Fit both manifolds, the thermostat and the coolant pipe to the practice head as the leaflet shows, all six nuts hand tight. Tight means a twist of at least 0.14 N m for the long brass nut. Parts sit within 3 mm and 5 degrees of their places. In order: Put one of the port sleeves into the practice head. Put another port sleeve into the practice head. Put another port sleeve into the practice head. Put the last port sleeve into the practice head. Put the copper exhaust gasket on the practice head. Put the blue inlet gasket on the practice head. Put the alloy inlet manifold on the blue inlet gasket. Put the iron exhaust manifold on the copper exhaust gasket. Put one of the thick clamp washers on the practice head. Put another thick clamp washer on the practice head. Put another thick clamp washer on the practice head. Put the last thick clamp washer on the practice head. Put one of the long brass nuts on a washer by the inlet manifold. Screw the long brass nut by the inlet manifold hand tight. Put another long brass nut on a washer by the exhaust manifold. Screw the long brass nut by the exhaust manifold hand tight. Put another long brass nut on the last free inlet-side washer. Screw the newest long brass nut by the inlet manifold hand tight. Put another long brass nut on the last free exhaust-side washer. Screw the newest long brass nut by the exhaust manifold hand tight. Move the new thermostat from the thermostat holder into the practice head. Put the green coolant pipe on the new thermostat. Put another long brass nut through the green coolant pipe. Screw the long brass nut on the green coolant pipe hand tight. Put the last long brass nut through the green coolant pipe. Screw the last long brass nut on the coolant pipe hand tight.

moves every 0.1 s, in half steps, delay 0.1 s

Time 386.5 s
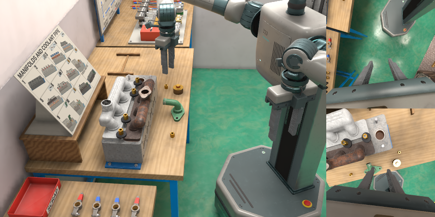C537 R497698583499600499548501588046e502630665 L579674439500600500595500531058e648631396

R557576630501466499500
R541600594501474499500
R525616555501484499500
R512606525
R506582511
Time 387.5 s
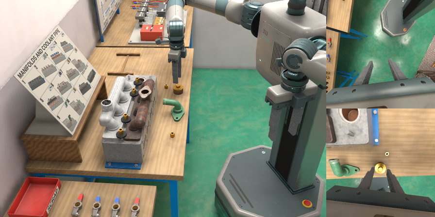C537 R506725605500600500530500596046e517647689 L579674440500600500595500531058e648631396

hold
hold
hold
R501498499
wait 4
R506524500
R510548498
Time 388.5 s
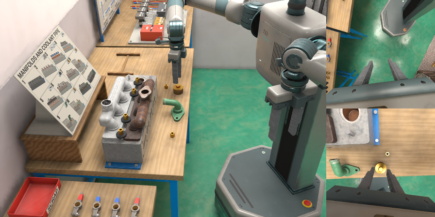C537 R506725605500600500530500596046e517647688 L579674439500600500595500531058e648631396

R510556498
R506546500
R504528501
hold
hold
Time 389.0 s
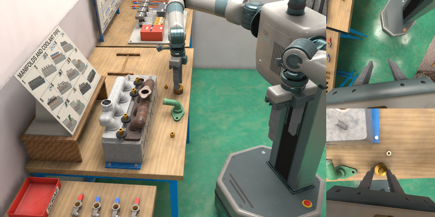C537 R507734604500600500530500596046e516651687 L579674439500600500595500531058e648631396

hold
hold
R500500500500500500460
R500498500500500500460
R500498500500500500472
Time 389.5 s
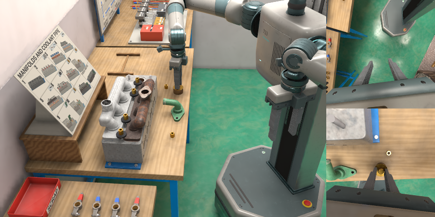C537 R508735604500600500530500596020e516651687 L579674439500600500595500531058e648631396

hold
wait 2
R501466501
R501432501e504464504
R494388500
R483360495
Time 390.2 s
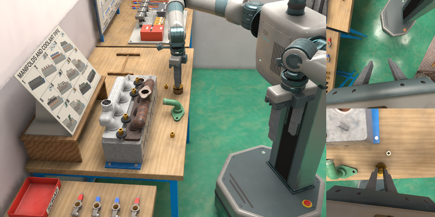C537 R507731604500600500530500595021e516649688 L579674440500600500595500531058e648631396

R456350489
R427358482
R394386474e468444455
R368414466
R350440463
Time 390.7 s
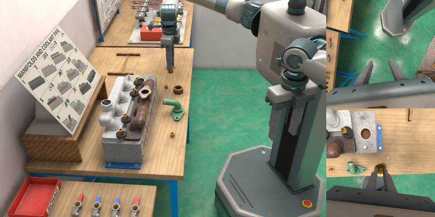C537 R497703602500600500530500596021e514637685 L579674440500600500595500531058e648631396

R343460462
R355486466
R377510472
R419532482e470510453
R457544493
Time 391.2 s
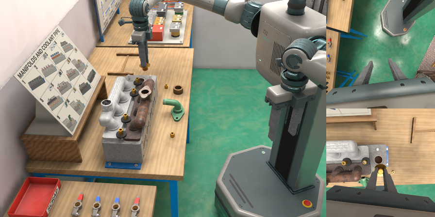C537 R467696594501600500530500596021e504634670 L579674439500600500595500531058e648631396

R484536499
hold
hold
hold
hold
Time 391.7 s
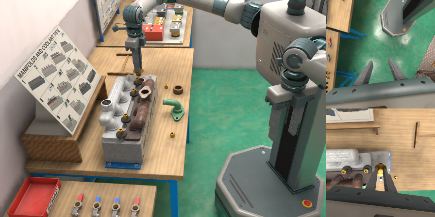C537 R461702593500600500530500596021e502636668 L579674440500600500595500531058e648631396

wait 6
R504498501
R506500503
R507504501
R506508503
R504510501
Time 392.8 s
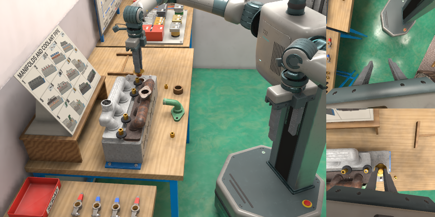C537 R462703593500600500530500596021e503636668 L579674439500600500595500531058e648631396

R501512501
R501512501
R501512501
R501512501
R501512501
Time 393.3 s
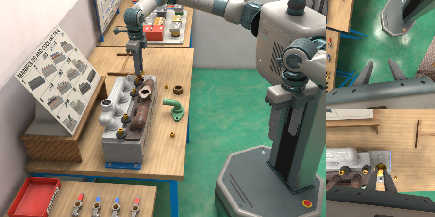C537 R462705593500600500530500596021e502637668 L579674439500600500595500531058e648631396

R501512501
R501512501
R501512501
R501512501
R501512501
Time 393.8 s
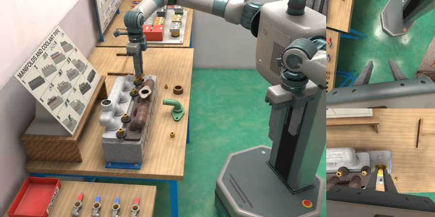C537 R462708593500600500530500596021e502639668 L579674439500600500595500531058e648631396

R501512501
R501512501
R501512501
R501514501
R501514501
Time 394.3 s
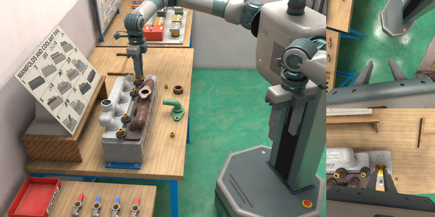C537 R462711593500600500530500596021e502640668 L579674439500600500595500531058e648631396

R501514501
R501512501
R501508501
R501504501
hold
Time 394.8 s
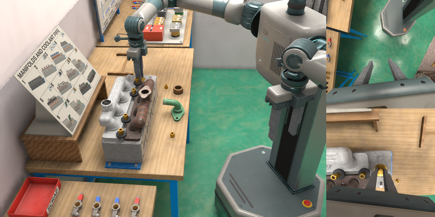C537 R462714593500600500530500596021e502641668 L579674439500600500595500531058e648631396

hold
hold
R501504501
hold
R501506501
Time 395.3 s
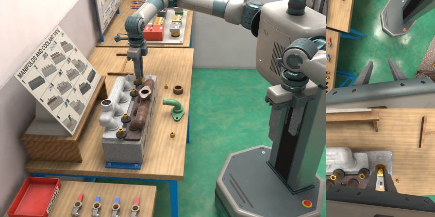C537 R462714593500600500530500595021e502641668 L579674439500600500595500531058e648631396

hold
R503504500
R500504500
hold
R501504501
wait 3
R499506501
hold
R499504501
R500504503
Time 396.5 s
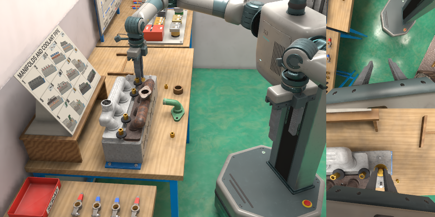C537 R462714593500600500530500596021e502642668 L579674439500600500595500531058e648631396

hold
R502506504
hold
R501504501
R504504501
hold
R504506498
R503506497
R503504497
R500504497
hold
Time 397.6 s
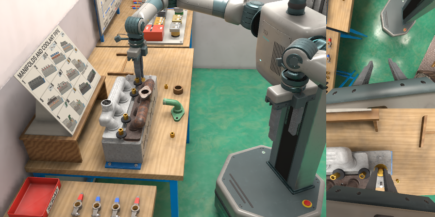C537 R462714593500600500530500595021e502642668 L579674440500600500595500531058e648631396

R497506497
hold
R496504499
R494504500
R492504500
R493504502
hold
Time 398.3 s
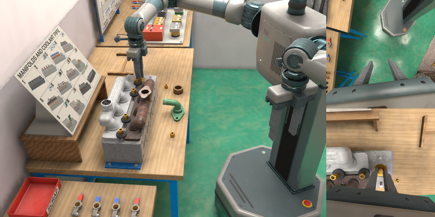C537 R462714593501600500530500596021e502642667 L579674439500600500595500531058e648631396

R494506503
R499504504500498503500
R502504504
R506504505
R507506504
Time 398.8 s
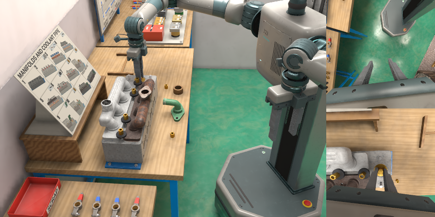C537 R462714593500600500529500596021e502642668 L579674439500600500595500531058e648631396

R509504505
hold
hold
R503504503
R501506501
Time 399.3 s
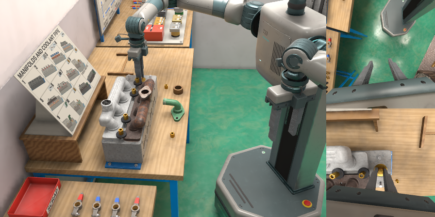C537 R462714593499600500528500596021e502642669 L579674439500600500595500531058e648631396

hold
R503508503
R503508503500498500500
hold
R503510503500498497500
hold
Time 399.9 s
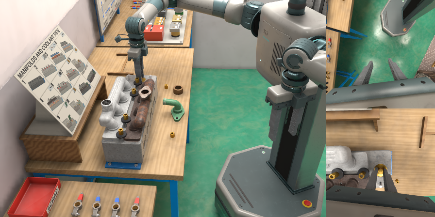C537 R462715593499600500528500596021e502642668 L579674439500600500595500531058e648631396

R503508503
hold
R503506503
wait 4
R503504503
hold
R501506501
hold
R502506504
hold
R504504504
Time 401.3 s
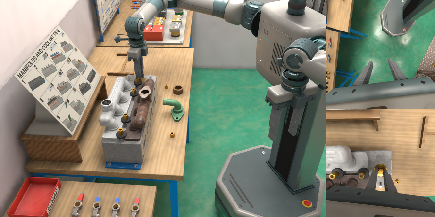C537 R462715593500600500528500596021e502642668 L579674439500600500595500531058e648631396

R504506504
R506506503
R504506501
hold
R506506500
hold
R504504498
R501506499
hold
R501504501
R499506501
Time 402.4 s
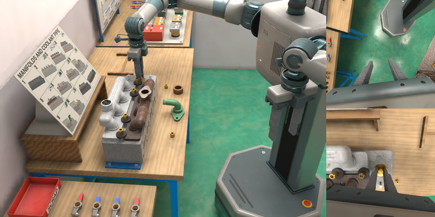C537 R462715593500600500528500596021e502642668 L579674440500600500595500531058e648631396

R497506503
R499506504
R500504506
R502506507
R503506508
R503506508
R505504510
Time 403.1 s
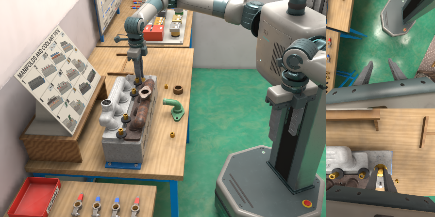C537 R462715593501600500527500596021e502642668 L579674439500600500595500531058e648631396

R506506508
R509506508
hold
R510506507
hold
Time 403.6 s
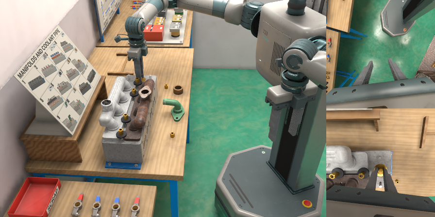C537 R462715593500600499527501596021e502642669 L579674439500600500595500531058e648631396

R512506505
R510506504
R509506502
R506506500500498497500
R503506500500496497500
R501506499
R499506499501496499500
